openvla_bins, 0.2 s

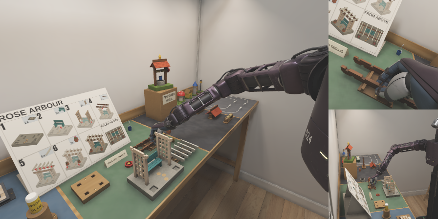R -49 157 805, -26 95 17, -74 -31 60, 1, tips 13 32 104, 21 46 106, 5 46 105, -8 34 54, -18 33 49. Base. Camera 471, -3 -93 -38

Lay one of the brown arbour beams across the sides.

128 124 126 128 128 128 0 128 128 128 127 127 127 128 127 128 128 128 128 129 128 127 128 128 128
